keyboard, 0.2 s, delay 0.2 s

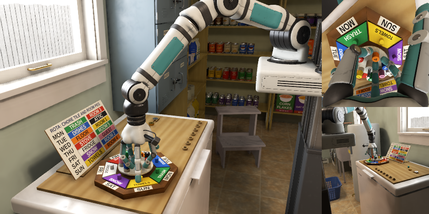R -81 488 843, 1 100 0, -97 0 24, 30, tips 0 -23 147, 109 -35 132, 13 18 147, -13 18 147, -110 -35 132. Base. Camera 568, 0 32 95, 100 1 0

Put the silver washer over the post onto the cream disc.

> d1 r14 w1 x1 index 1 -1 -1
